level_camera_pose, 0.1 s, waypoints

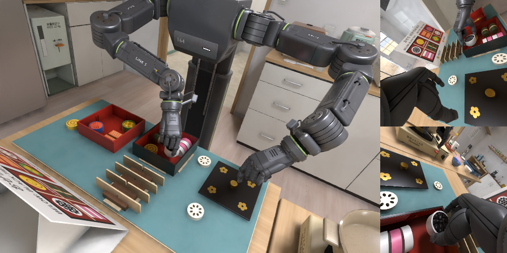R 23 472 524, -1 100 0, 18 0 -98, 29, tips 13 10 105, 12 67 106, 5 37 58, -8 34 52, -18 34 47. L 232 411 374, 0 100 0, 99 0 16, 37, tips 12 -5 105, 13 -73 106, 5 -36 62, -8 -34 55, -18 -33 50. Base. Camera 1281, 10 59 80, 99 -17 0
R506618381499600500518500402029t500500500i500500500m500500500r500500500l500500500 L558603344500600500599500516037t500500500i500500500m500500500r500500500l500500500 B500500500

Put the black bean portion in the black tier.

R505623381499600500518500402014t500504500i500496500r500500501l501500500 Ll500500499
